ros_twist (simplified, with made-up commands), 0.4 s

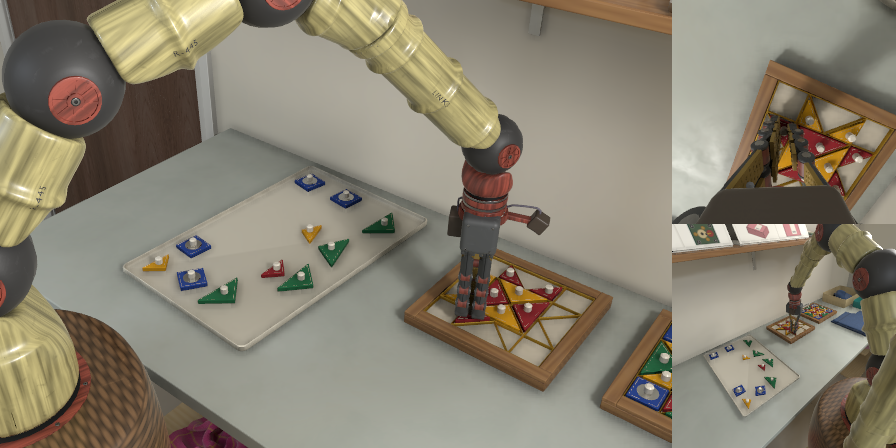R 681 -135 51, 0 0 -100, 78 63 0, 11. Base. Camera -62 -757 832, 51 66 -56, 80 -61 1

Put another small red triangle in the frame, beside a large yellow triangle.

twist: {linear: {x: -0.001, y: 0.003, z: -0.007}, angular: {x: 0.00, y: 0.00, z: 0.00}}
gripper: {position: 0.008}
cmd_vel: {linear: {x: 0.000, y: 0.000}, angular: {z: 0.000}}
